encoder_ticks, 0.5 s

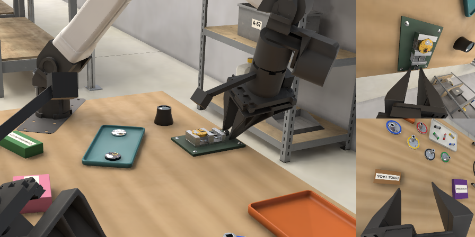R joints -30 -32 143 42 63 92, 313 -312 113, 58 18 -79, 76 -47 44, 75. L joints 13 39 78 78 110 52, 401 247 22, -16 38 -91, -56 73 40, 20. Camera 450 -722 397, -14 93 -35, 99 16 4
1706,1680,3680,2521,2768,3094,75,2196,2494,2930,2934,3296,2638,20

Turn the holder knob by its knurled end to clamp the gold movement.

1706,1680,3680,2521,2768,3094,75,2196,2495,2930,2934,3297,2638,14
